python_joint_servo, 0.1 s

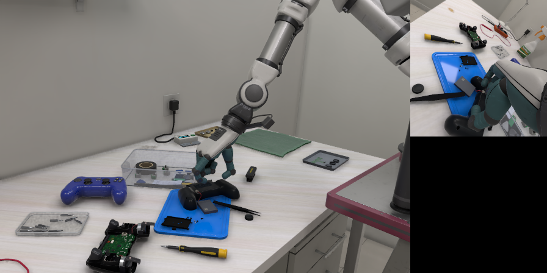R joints -10 45 37 121 -9 -6 -38, 637 310 53, 0 0 -100, 20 98 0, 29, tips 16 16 107, 16 77 107, 6 44 74, -10 40 66. Camera 69 891 427, 69 -66 -30, -68 -73 4
arm.servo_j([-0.178, 0.783, 0.640, 2.109, -0.156, -0.112, -0.657])
arm.gripper.move(0.029)
arm.move_thumb(0.016, 0.016, 0.107)
arm.move_index(0.016, 0.077, 0.107)
arm.move_middle(0.006, 0.044, 0.074)
arm.move_ring(-0.010, 0.040, 0.066)

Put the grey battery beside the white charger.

arm.servo_j([-0.194, 0.785, 0.632, 2.110, -0.150, -0.121, -0.654])
arm.move_thumb(0.016, 0.017, 0.107)
arm.move_index(0.017, 0.077, 0.108)
